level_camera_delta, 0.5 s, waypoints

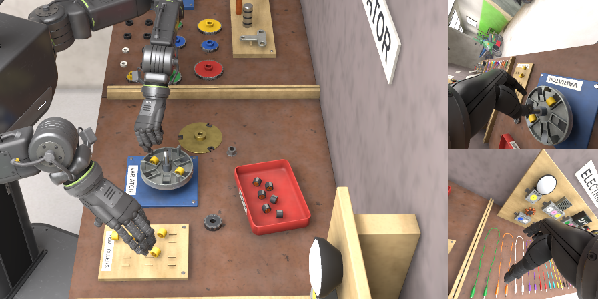R -156 892 714, 0 100 0, 92 0 -39, 81, tips 13 -10 103, 18 89 104, 3 90 105, -11 90 102, -24 88 86. L -152 1112 1150, 24 96 -13, 47 0 88, 12, tips 12 -22 104, 13 -57 105, 5 -36 59, -8 -35 51, -18 -34 47. Base. Camera 1235, 1 70 71, 100 -1 0

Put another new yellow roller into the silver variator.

R500500500500500500500 L518487376509491519501t500500500i499501500m500500502r500500503l501500501 B500500500
